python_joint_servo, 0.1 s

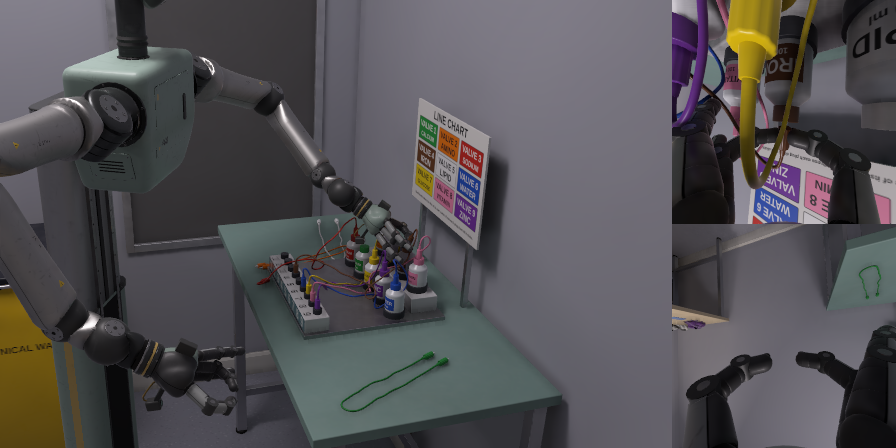R joints 42 102 -108 113 35 5 -16, 421 -506 227, 86 20 -47, -23 97 -1, 24, tips 0 -22 129, 23 99 132, 0 20 131, -23 102 129. L joints 51 65 -95 94 14 -21 -9, 655 358 162, 86 -14 -50, 15 99 -1, 6, tips 0 13 130, 23 -77 145, 0 -11 132, -23 -77 145. Torso joints 928. Base. Camera 743 -1524 993, -14 91 -39, 99 17 3
right.servo_j([0.739, 1.788, -1.879, 1.964, 0.603, 0.090, -0.282])
right.gripper.move(0.024)
right.move_thumb(0.000, -0.022, 0.129)
right.move_index(0.023, 0.099, 0.132)
right.move_middle(0.000, 0.020, 0.131)
right.move_ring(-0.023, 0.102, 0.129)
left.servo_j([0.889, 1.129, -1.650, 1.635, 0.248, -0.362, -0.156])
left.gripper.move(0.006)
left.move_thumb(0.000, 0.013, 0.130)
left.move_index(0.023, -0.077, 0.145)
left.move_middle(0.000, -0.011, 0.132)
left.move_ring(-0.023, -0.077, 0.145)
torso.move(0.928)
base.move(0.000, 0.000, 0.000)

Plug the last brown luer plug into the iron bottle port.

right.servo_j([0.740, 1.789, -1.876, 1.967, 0.597, 0.087, -0.282])
right.move_thumb(0.000, -0.021, 0.129)
right.move_index(0.023, 0.103, 0.128)
right.move_ring(-0.023, 0.102, 0.130)
left.servo_j([0.875, 1.118, -1.659, 1.619, 0.249, -0.358, -0.158])
left.gripper.move(0.000)
left.move_thumb(0.000, -0.006, 0.116)
left.move_index(0.023, -0.077, 0.146)
left.move_middle(0.000, 0.018, 0.109)
